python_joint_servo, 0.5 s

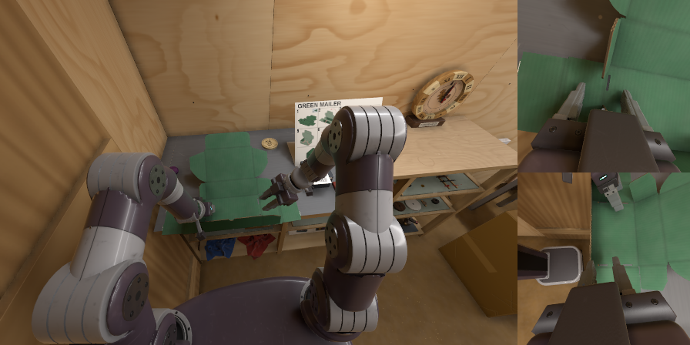R joints 11 19 15 121 -119 -45 19, 395 -113 1019, 11 61 -78, 98 7 19, 32. L joints -11 18 41 108 11 -19 -4, 470 124 922, 53 -4 -85, -7 -100 0, 66. Torso joints 740. Base. Camera 18 -16 1614, 66 -13 -74, -19 -98 0
right.servo_j([0.191, 0.339, 0.259, 2.110, -2.070, -0.786, 0.329])
right.gripper.move(0.032)
left.servo_j([-0.187, 0.308, 0.719, 1.888, 0.185, -0.334, -0.076])
left.gripper.move(0.066)
torso.move(0.740)
base.move(0.000, 0.000, 0.000)

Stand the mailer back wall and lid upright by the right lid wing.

right.servo_j([0.322, 0.420, 0.338, 1.863, -1.939, -0.884, -0.513])
right.gripper.move(0.050)
left.servo_j([-0.187, 0.313, 0.734, 1.886, 0.175, -0.367, -0.066])
